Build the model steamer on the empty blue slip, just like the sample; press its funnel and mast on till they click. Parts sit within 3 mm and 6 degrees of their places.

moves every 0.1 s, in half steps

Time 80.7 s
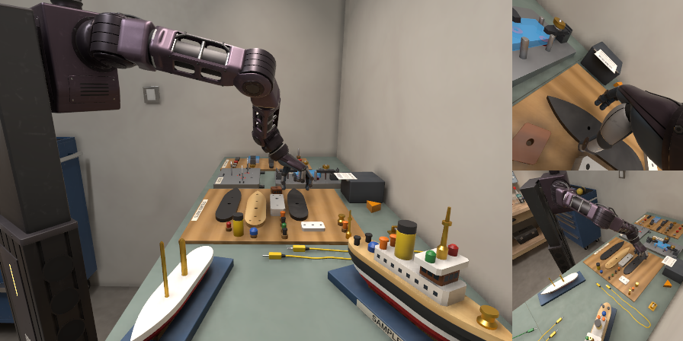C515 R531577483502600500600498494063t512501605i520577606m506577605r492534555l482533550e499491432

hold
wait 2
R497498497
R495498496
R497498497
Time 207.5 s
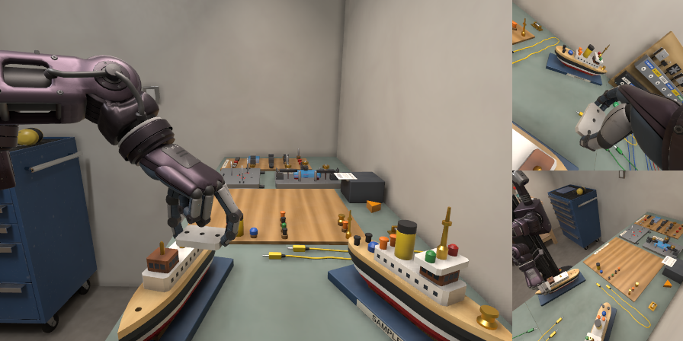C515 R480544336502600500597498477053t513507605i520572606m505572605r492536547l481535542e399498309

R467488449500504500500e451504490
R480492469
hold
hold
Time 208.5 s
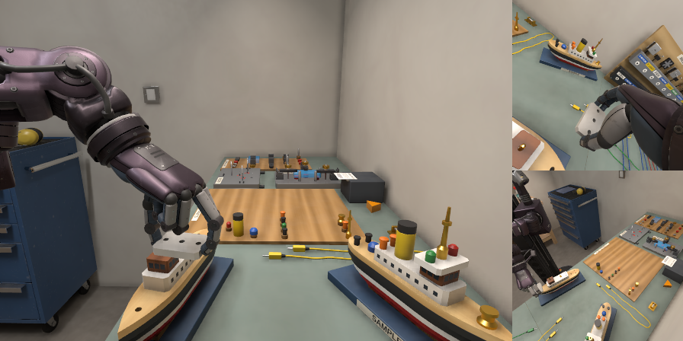C515 R477543330502600500597498475053t513507605i520572606m505572605r492536547l481535542e392499307

hold
hold
hold
B501509500
B503524500
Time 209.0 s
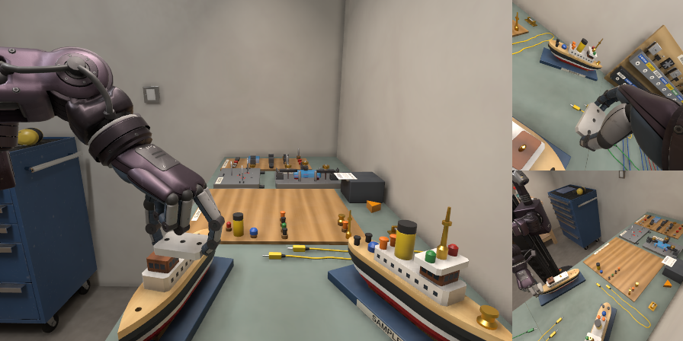C515 R477543331501600500597499475053t513507605i520572606m505572605r492536547l481535542e391499308

Ri498490499m500490498 B505537500
B505542500
B504537499
B503524499
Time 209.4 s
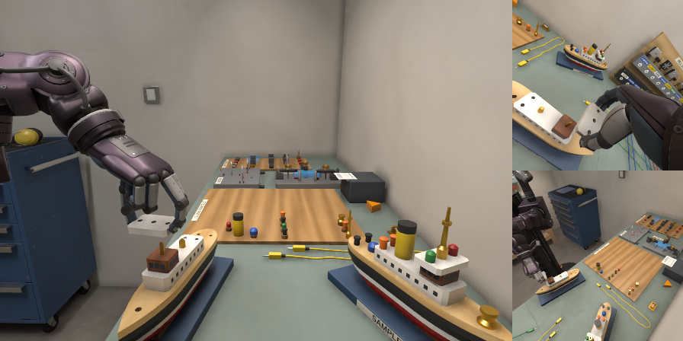C515 R463542344502600499597498475053t513506605i519572605m505572605r492536547l481535542e379499320

R508506494
hold
hold
hold
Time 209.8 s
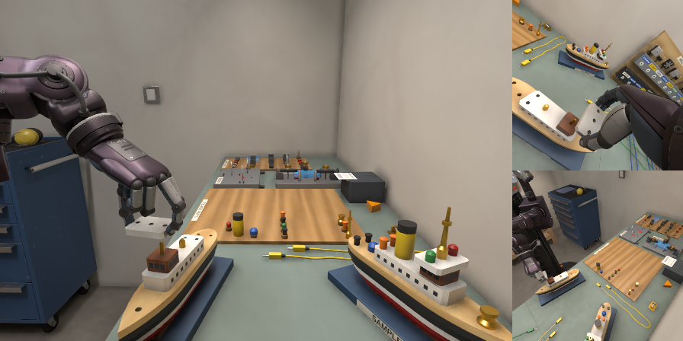C515 R464543343501600500597499475053t513506605i519572605m505572605r492536547l481535542e378499321

hold
hold
hold
hold
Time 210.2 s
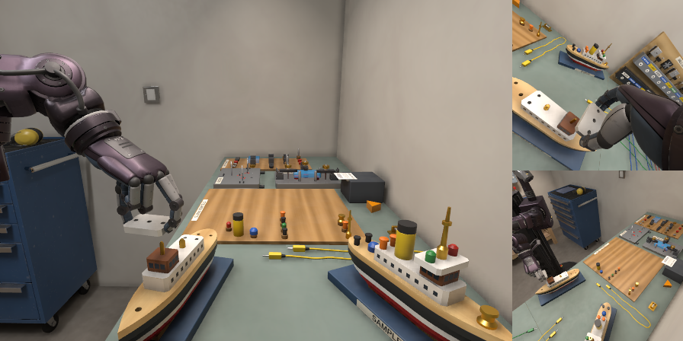C515 R463542344502600500597498475053t513506605i519572605m505572605r492536547l481535542e378499321

R516504503
R530506503
R539508503
R535508502
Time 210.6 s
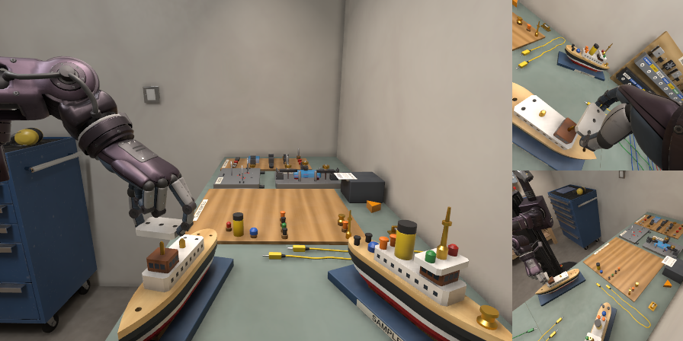C515 R468544344501600500597499475053t513506605i519572605m505572605r492536547l481535542e382499322

R520504502t500519498i500491500
hold
hold
hold
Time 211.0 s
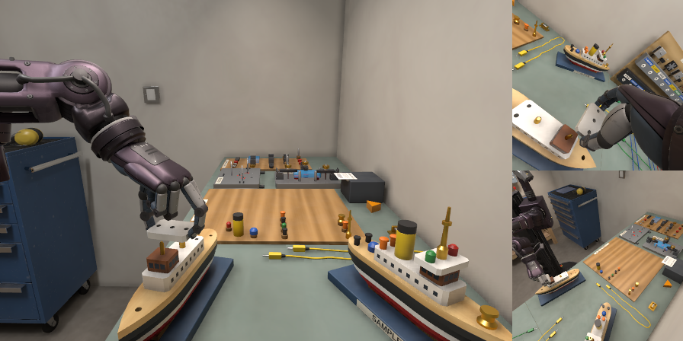C515 R471544344502600500597498475053t513507605i520572605m505572605r492536547l481535542e385500322

hold
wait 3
R490504512498500501500
R479510521
R472514525496498501500
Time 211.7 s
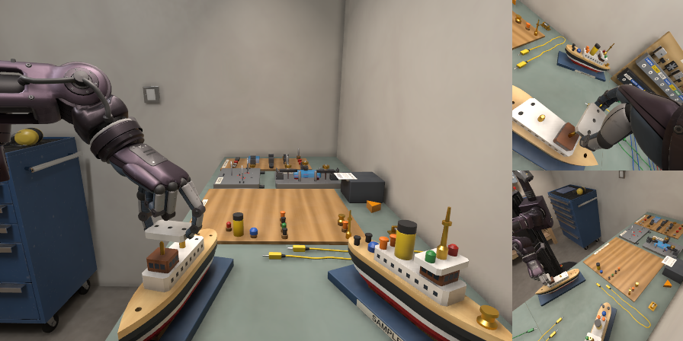C515 R469545346501600499597499475053t513507605i520572605m505572605r492536547l481535542e384499322

R471516523
R480518517
R491516510
R498514506
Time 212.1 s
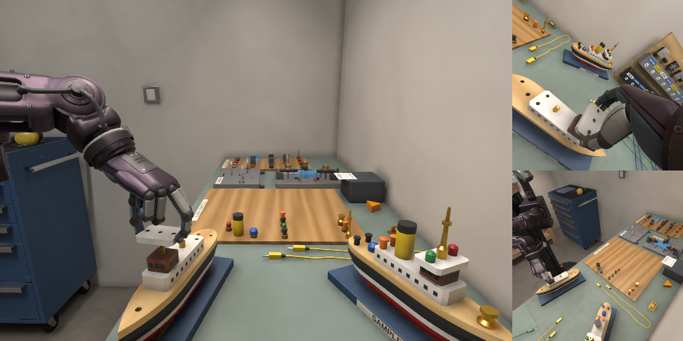C515 R465549348501600498597498476053t513507605i520572605m505572605r492536547l481535542e382500322

R501508504
R500506506
R496504505
R498502501
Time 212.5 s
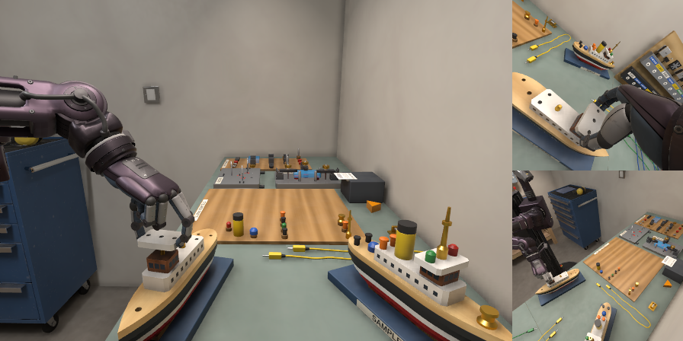C515 R465550349501600498597498476053t513507605i520572605m505572605r492536547l481535542e382500322

R498502499
R502502501
R503502503
hold
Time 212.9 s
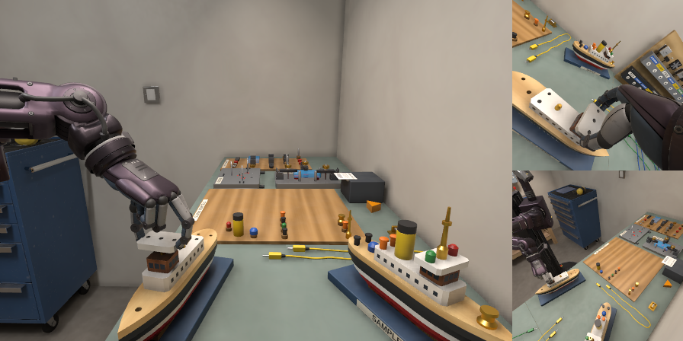C515 R465551348501600498597498476053t513506605i520572605m505572605r492536547l481535542e382500322

R499500504
hold
hold
hold
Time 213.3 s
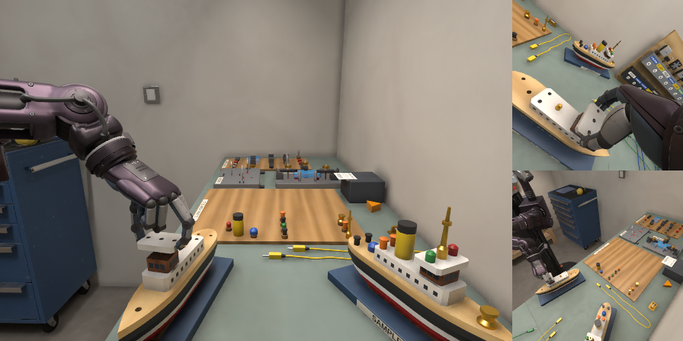C515 R465551349501600498597498476053t513506605i520572605m505572605r492536547l481535542e382500322

R499508504
R499518504
R499520502
R499516502
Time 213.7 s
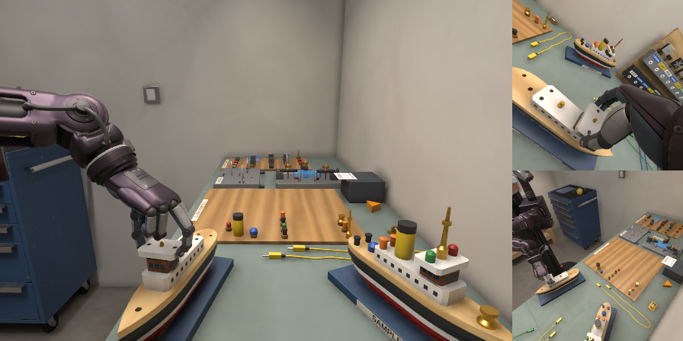C515 R465554348501600498597498476053t513506605i520572605m505572605r492536547l481535542e383501322

R499510502
R499504504
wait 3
Rt500510500i500495500m500495500
Rt501500500i500499500m500499500
Rt500498500i500502500m500502500
Rt500496500i500504500m500504500
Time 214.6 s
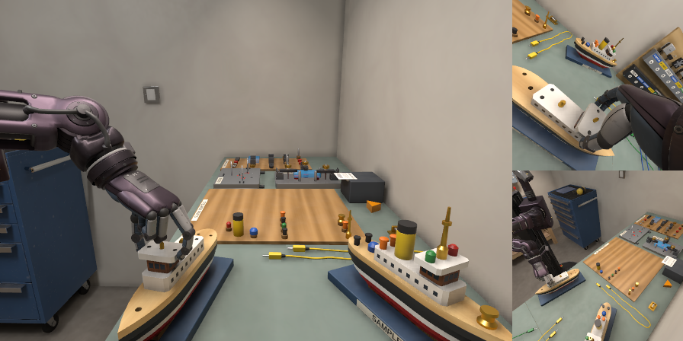C515 R465555349501600498597498476056t513504605i520573605m505573605r492536547l481535542e383501322

Rt500495500i500506500m500507500r500500501l500500501
Ri500505500r500499504l501498504
Rm500503500r500499503l500499503
Rr500499505l501498504
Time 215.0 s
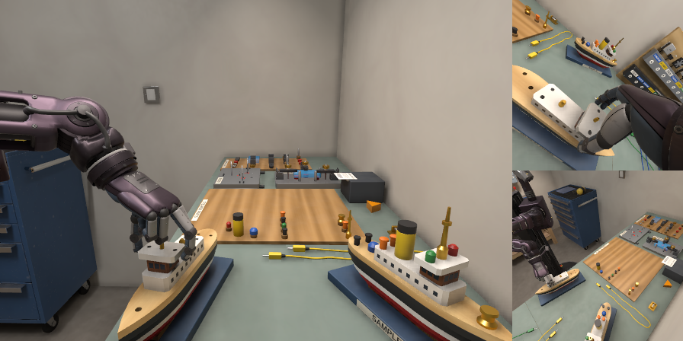C515 R465555349501600498597498476067t513500605i520579605m505579605r492535550l482534545e383501322

R499492502r500499504l500500503
R499478502r500499504e498502499
R501466504r500500502l500500501
R505458510498498499500r500500502l500500501
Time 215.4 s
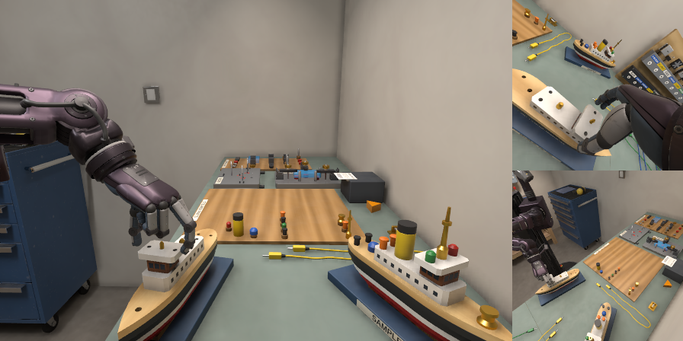C515 R465552349501600498597498476067t513499605i520579605m505579605r492534554l482534548e382501322

R517466526500494500500r500500501
R534482549500490500500l500500501
R551500569500488500500
R560512582501486498500l501499501
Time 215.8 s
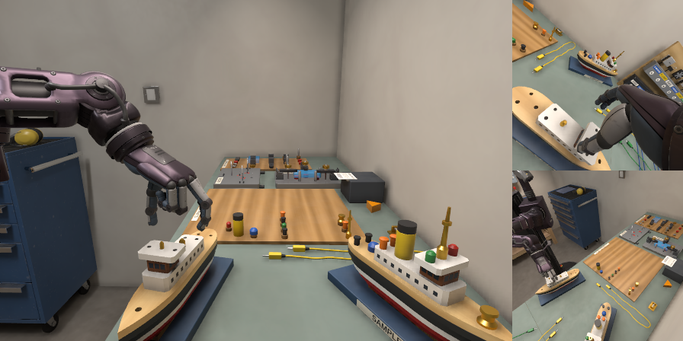C515 R471547357501600498598498482067t513499605i520579605m505579605r492534555l482534549e391500324

R564518587501484498500
R566520590502484499500
R566522590502484499500
R566522590501484496500
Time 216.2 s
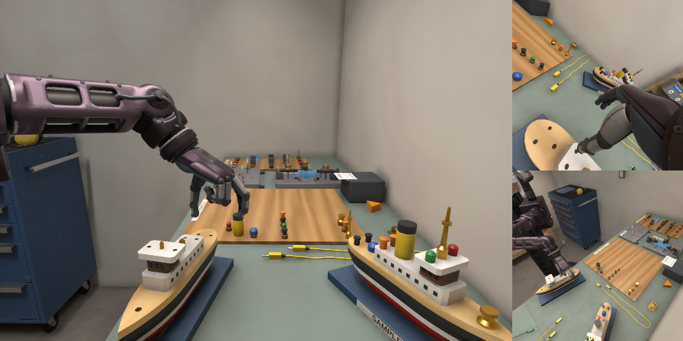C515 R484552374502600499600498493067t513499605i520579605m505579605r492534555l482533550e408503332

R564520589501484496500
R564520589502482499500
R566520590502482499500
R564520587501484496500
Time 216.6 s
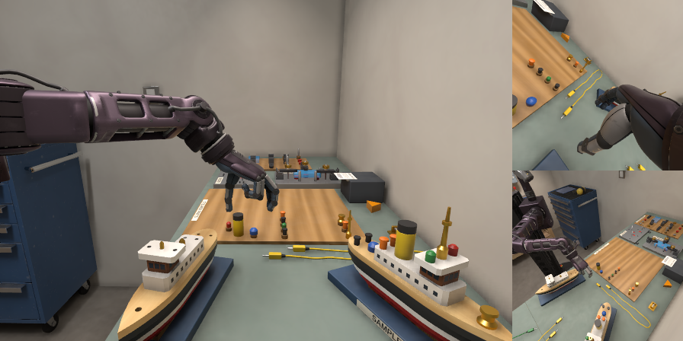C515 R498556391502600501600497505067t513499605i520579605m505579605r492534555l482533550e423508344

R562520587501484496500
R562522587501484496500
R563524585501486498500
R562526582501488498500
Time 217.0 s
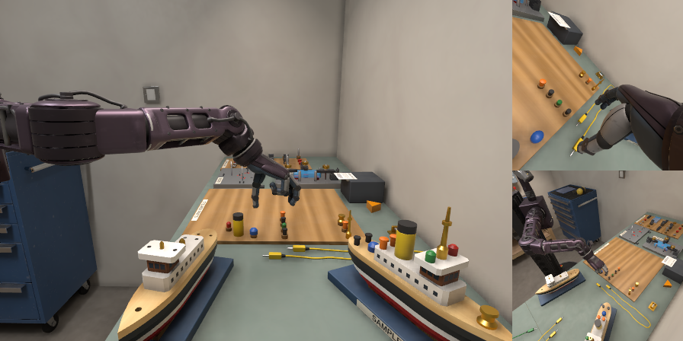C515 R511561409503600502599496515067t513499605i520579605m505579605r492534555l482533550e435514359

R557526577501490496500e542524591
R552528571501492496500e532518590
R545522561501494496500
R533518543501496498500
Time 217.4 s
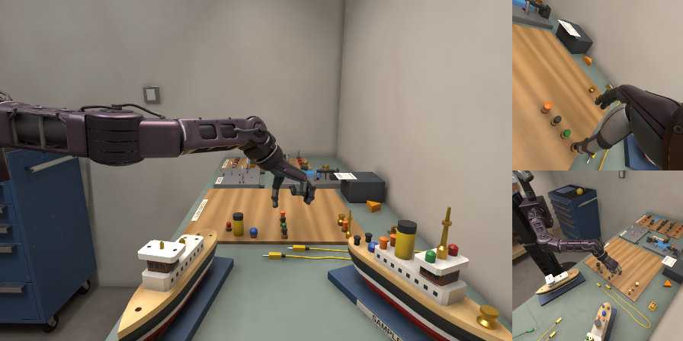C515 R522566423504600503598495521067t513499605i520579605m505579605r492534555l482533550e442519378

R520512525
R507504510
hold
hold
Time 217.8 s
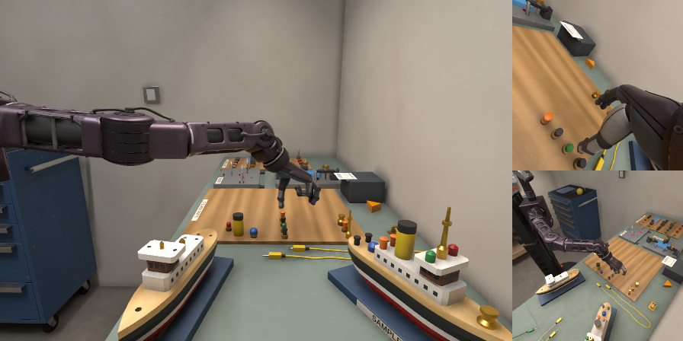C515 R525568427505600503597495522067t513499605i520579605m505579605r492534555l482533550e443520384

hold
hold
R497498497
R495496496
hold
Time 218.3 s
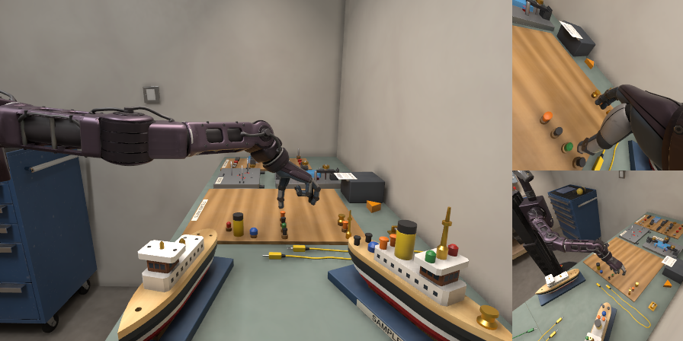C515 R524568426505600503597495522067t513499605i520579605m505579605r492534555l482533550e443520383

R496498499
hold
hold
B502498500
B511490500
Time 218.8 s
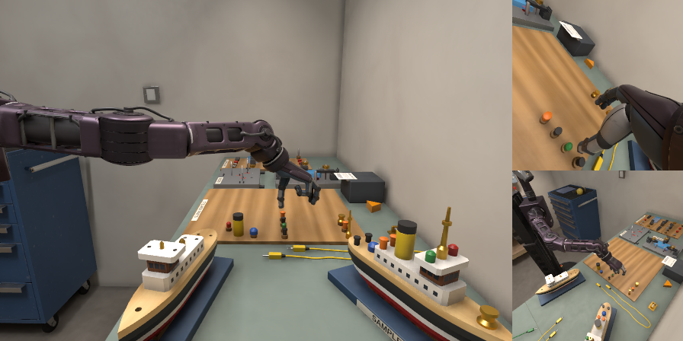C515 R525567426505600503597495522067t513499605i520579605m505579605r492534555l482533550e443520383

B523480499
B532471499
B538466499
B539466499
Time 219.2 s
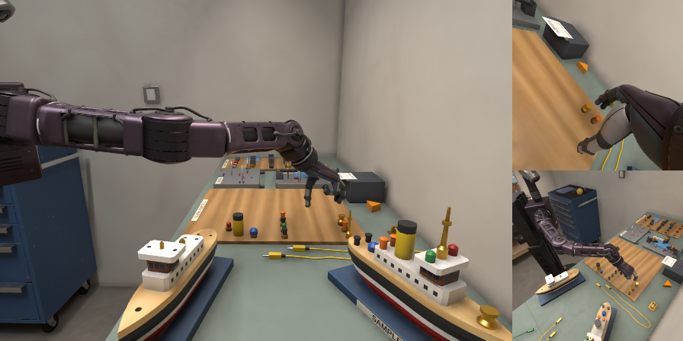C515 R545568429504600503597495522067t513499605i520579605m505579605r492534555l482533550e459520386

B535469498
B525478499
B513488500
hold
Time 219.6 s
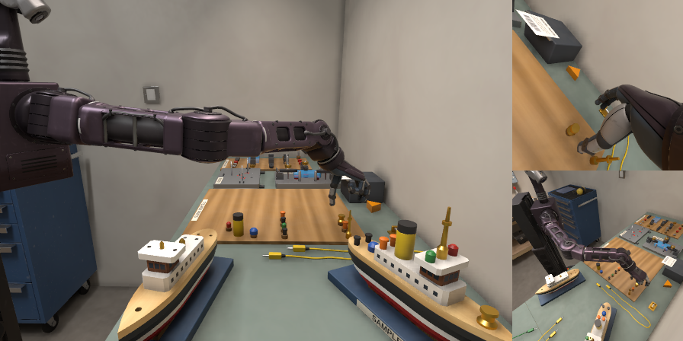C515 R557569431504600503598495521067t513499605i520579605m505579605r492534555l482533550e474520388

hold
hold
hold
hold
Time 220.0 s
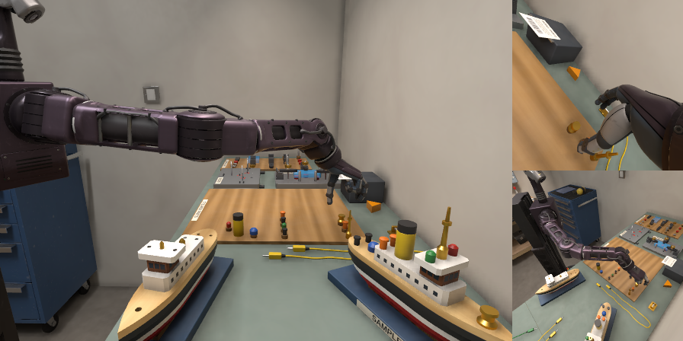C515 R556568431505600503598495522067t513499605i520579605m505579605r492534555l482533550e474520388

hold
hold
R496500501
R495514503
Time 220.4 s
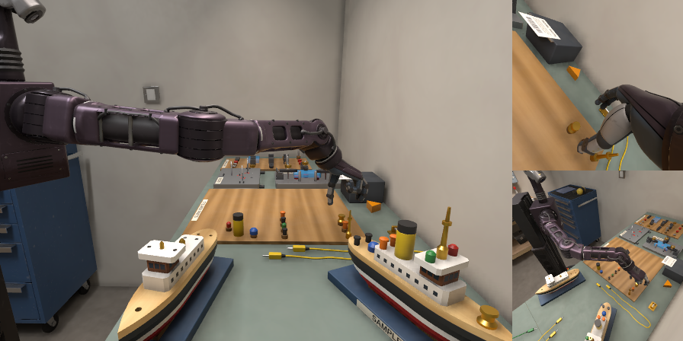C515 R556568431505600503598495522067t513499605i520579605m505579605r492534555l482533550e474520388

R492528506
R491532508
R491530508500498500500
R495518505
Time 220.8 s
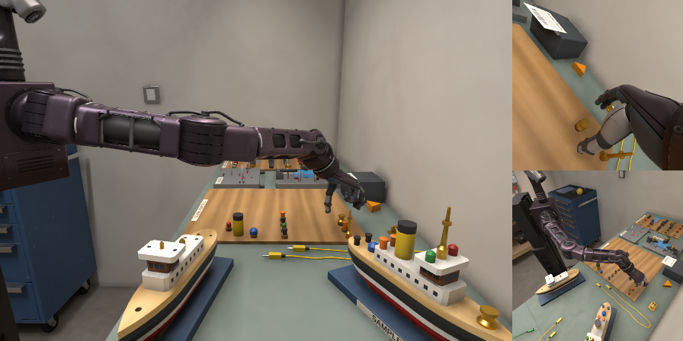C515 R555575432504600503597495522067t513499605i520579605m505579605r492534555l482533550e474522389

hold
hold
R496498501
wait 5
R498510499t500511500i500489500m500488500
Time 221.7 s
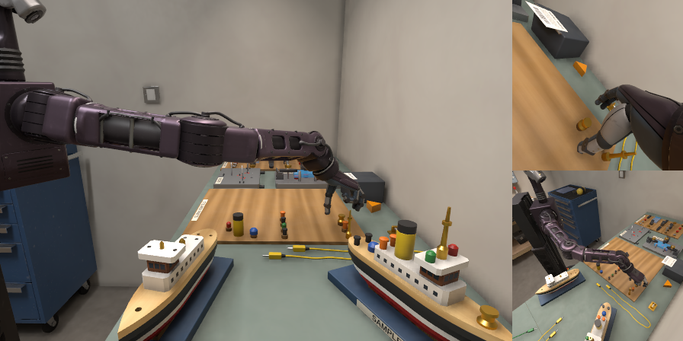C515 R555575433505600503597495522067t513499605i520579606m505579605r492534555l482533550e474523389

R498524499
R496530501t500511500i500489500m500488500
R496526501t500510500i500489500m500490500
Rt500509500i500495500m500495500
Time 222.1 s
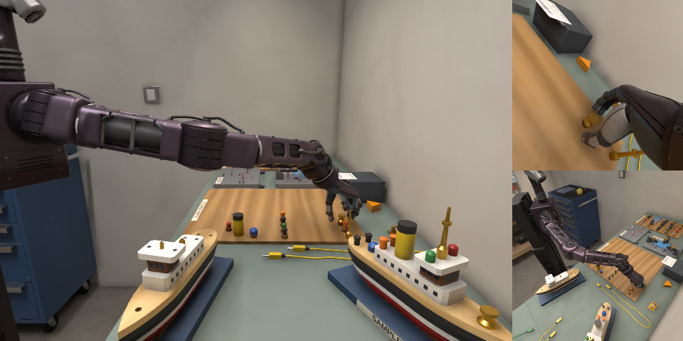C515 R555581433504600503597495522037t513513605i520563606m505563605r492534555l482533550e474525390

R498504499t500503500i500495500m500495500
Rt500504500
Rt500503499i500496499
Rt500502500i500499500
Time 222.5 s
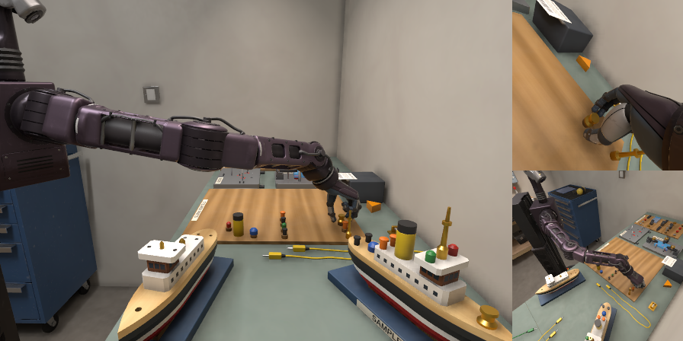C515 R555581433504600503597495522029t513518605i520560606m505560605r492534555l482533550e474525391

hold
hold
R496498501
hold
R496498501
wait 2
Rt500506500i500494500m500495500
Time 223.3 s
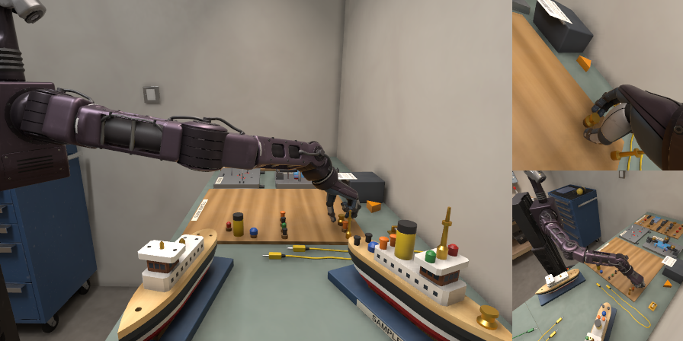C515 R555581433504600503597495522029t513518605i520560606m505560605r492534555l482533550e474525390

hold
Rt500506500i500494500m500495500
Rt500505500i500494500m500495500
Rt500505500i500494500m500495500
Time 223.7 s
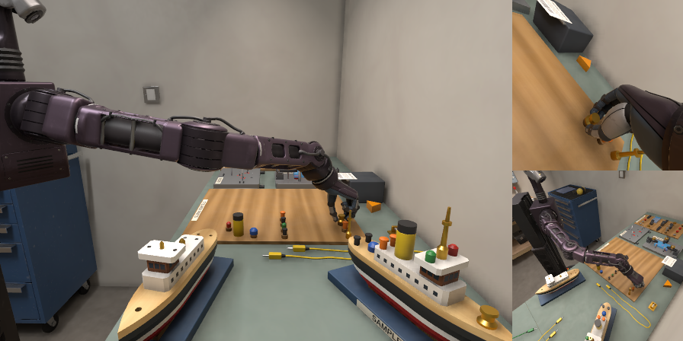C515 R555581433504600503597495522015t513526605i520552606m505553605r492534555l482533550e474525390

Rt500505500i500493500m500495500
Rt500506499i500493499m500495500
Rt500501499i500498499m500495500
Rm500495500
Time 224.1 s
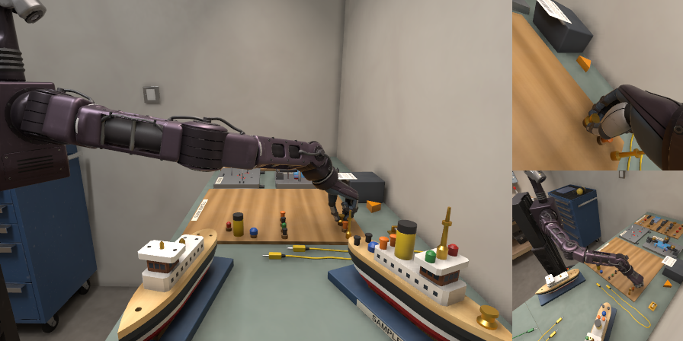C515 R555581433505600503597495522009t513528605i521550606m505549606r492534555l482533550e474525390

Rt500506499i499494499m500499499
Rt501510498i498492498m500497498r500500498l500500498
hold
R496490501t501506498i499494498m500498499r500500497
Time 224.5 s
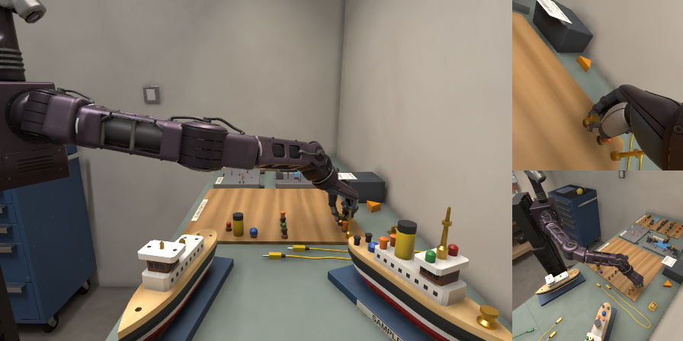C515 R555581433505600503597495522007t512529605i520549606m505549605r492534554l482533548e474525390

R496476501t501506498i499494498m500497499l500500498
R496460499t501507498r500500498
R495446496t501506498m500498499r500500498l500501498
R490432483r500501498
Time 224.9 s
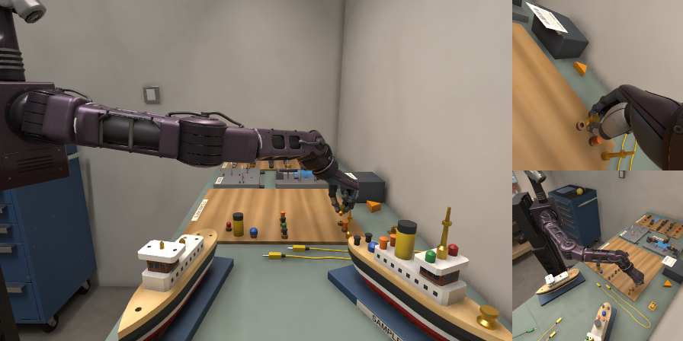C515 R554573432505600503597495522007t512529605i521548606m505548605r492534551l482533546e474523389

R483418464t502507498
R472422438
R462438414
R456460398t502508498r500501499
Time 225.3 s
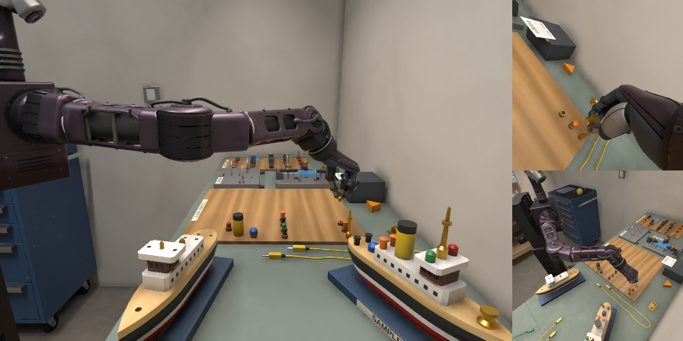C515 R549560419505600503597495522007t512529604i521548606m505548605r492534550l482534546e471517374

R453476393t502509498i498494498m500498499l500501499
R452482391i498493498r500501498
R452484391t503509498
R454484391l500500499e441476423
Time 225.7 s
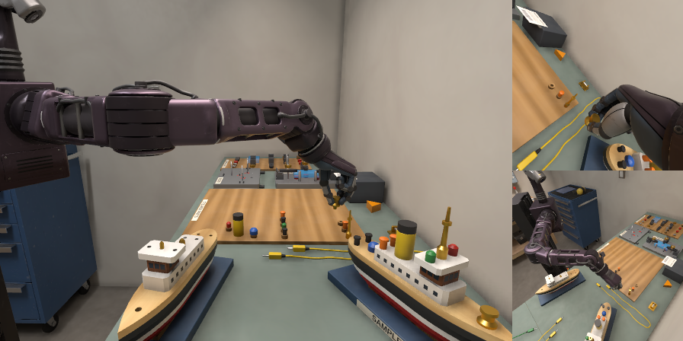C515 R540556397505600503597495522007t512529605i520549606m505548605r492536549l482535545e460510355

R453484393
R452484391
R452484391
R453484393
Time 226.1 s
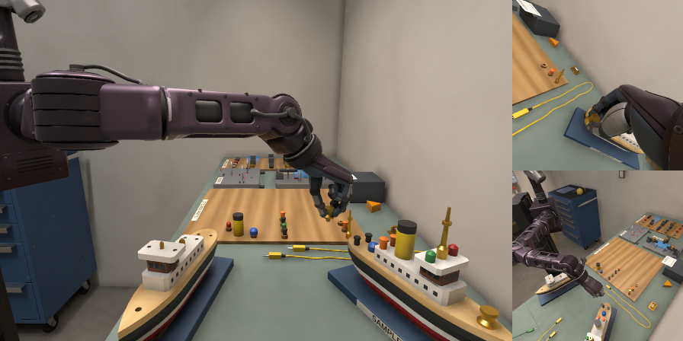C515 R531553375505600503597495522007t513529605i520549606m505548605r492536548l482534544e446506342

R455484394
R455486394e436500461
R455490396e439508466
R456494398e448516471
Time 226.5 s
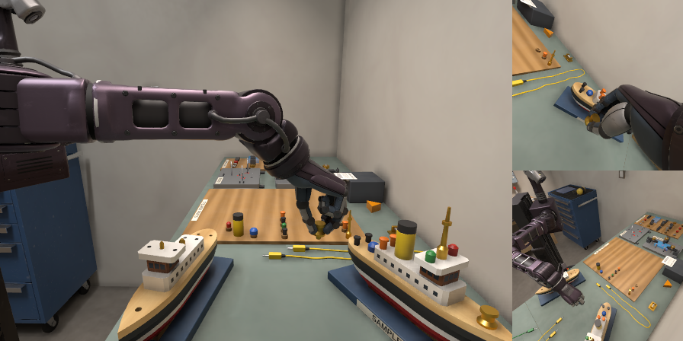C515 R522551353505600503597495522007t513529605i520549606m505548605r492536548l482534544e433505334

R459498403
R466502422
R475504443
R485502465
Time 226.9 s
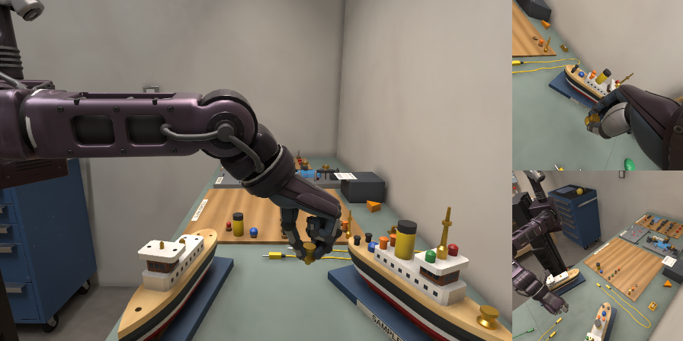C515 R516551338505600503597495522007t513529605i520549606m505548605r492536548l482534544e425508330

hold
R498500499
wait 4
R501498504
R500498506
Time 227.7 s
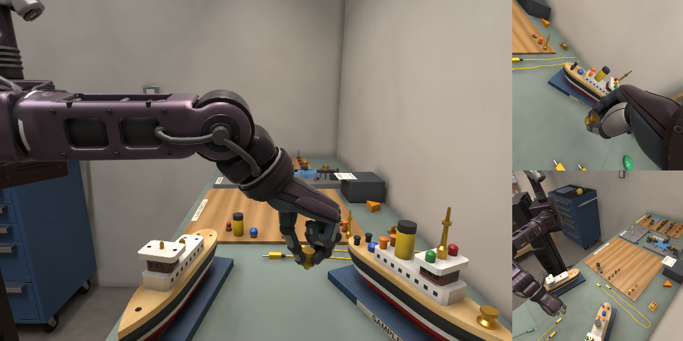C515 R516551337505600503597495522007t513529605i520549606m505548605r492536548l482534544e425508330

hold
hold
hold
B498503500
B491509500
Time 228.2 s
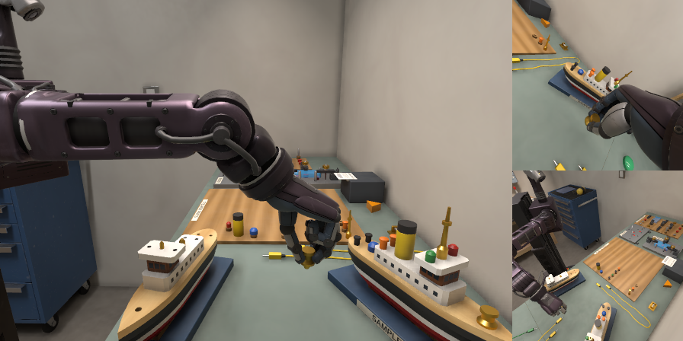C515 R515552337504600503597495522007t513529605i520549606m505548605r492536548l482534544e424508330

B482519500
B474528501
R492494500 B466537501
B461542501
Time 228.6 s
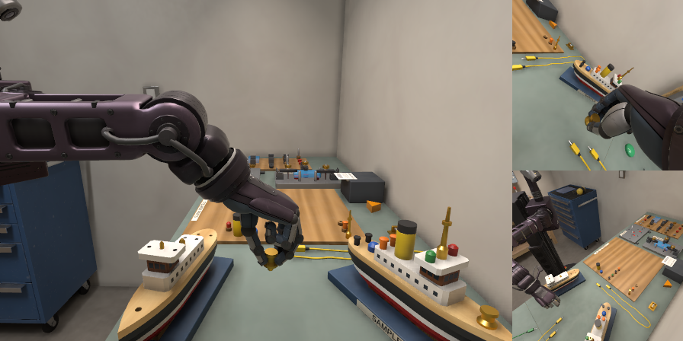C515 R500551336504600503597495523007t513529605i520549606m505548605r492536548l482534544e409508328

B458545500
B458545500
B460543501
B464539501
